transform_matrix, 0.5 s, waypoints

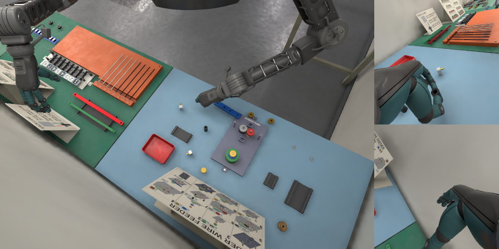R 405 -467 411, 0 0 -100, 100 0 0, 96, tips 15 -12 123, 21 106 124, 4 106 125, -13 107 122. L 233 32 75, -28 -11 -96, -35 94 0, 4, tips 18 -32 106, 19 -60 108, 6 -43 65, -10 -41 57. Base. Camera 751 64 974, -40 -12 -91, -6 99 -10
right matrix: -0.001 1.000 0.000 0.405 1.000 0.001 0.001 -0.467 0.001 0.000 -1.000 0.411; gripper: 0.096; thumb: 0.015 -0.012 0.123; index: 0.021 0.106 0.124; middle: 0.004 0.106 0.125; ring: -0.013 0.107 0.122
left matrix: -0.893 -0.354 -0.276 0.233 -0.338 0.935 -0.107 0.032 0.296 -0.002 -0.955 0.075; gripper: 0.004; thumb: 0.018 -0.032 0.106; index: 0.019 -0.060 0.108; middle: 0.006 -0.043 0.065; ring: -0.010 -0.041 0.057
base: 0.000 0.000 0.000

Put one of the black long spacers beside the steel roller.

right matrix: -0.001 1.000 0.000 0.405 1.000 0.001 0.000 -0.467 0.000 0.000 -1.000 0.411
left matrix: -0.893 -0.354 -0.279 0.311 -0.338 0.935 -0.106 0.130 0.299 0.000 -0.954 0.108; gripper: 0.000; thumb: 0.018 -0.040 0.102; index: 0.020 -0.050 0.103; middle: 0.006 -0.045 0.063; ring: -0.010 -0.042 0.056
